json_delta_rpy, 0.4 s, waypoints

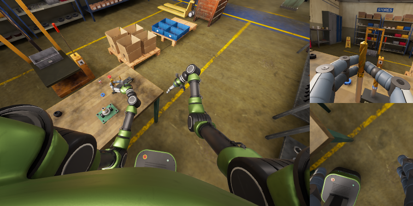R 663 -94 71, 12 5 -99, 38 -92 0, 126, tips 0 -75 146, 12 74 147, -12 74 147. L 570 391 184, 28 96 1, 96 -28 3, 5, tips 0 12 145, 12 -10 146, -12 -11 147. Camera 101 10 778, 50 7 -86, 14 -99 0

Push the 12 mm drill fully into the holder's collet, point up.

{"right": {"position": {"x": 0.4, "y": 0.0, "z": -0.3}, "rotation": {"roll": -0.1, "pitch": 0.0, "yaw": -0.1}}, "left": {"position": {"x": -108.4, "y": 27.6, "z": 3.9}, "rotation": {"roll": -0.2, "pitch": -0.1, "yaw": 7.5}, "grip": 0.00, "thumb": {"thumb_x": 0.0, "thumb_y": -14.0, "thumb_z": -6.0}, "index": {"index_x": 0.0, "index_y": 12.0, "index_z": -5.3}, "middle": {"middle_x": 0.0, "middle_y": 14.0, "middle_z": -7.0}}}
